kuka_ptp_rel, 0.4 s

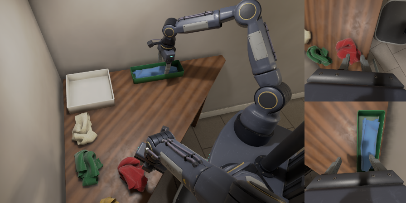R joints 18 43 23 76 -37 64 -34, 574 -259 119, 6 5 -100, 77 -64 2, 88. L joints 58 15 60 129 -50 42 -50, 366 249 123, 20 -3 -98, -98 -7 -19, 32. Torso joints 461. Base. Camera 223 521 889, 28 -55 -78, -86 -50 4

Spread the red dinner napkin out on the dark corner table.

R: PTP_REL {A1 4.50, A2 -3.74, A3 4.09, A4 4.22, A5 4.67, A6 -0.48, A7 -6.77}
R: GRIP(81.6)
L: PTP_REL {A1 17.46, A2 -7.78, A3 4.19, A4 8.74, A5 2.81, A6 -21.79, A7 -20.93}
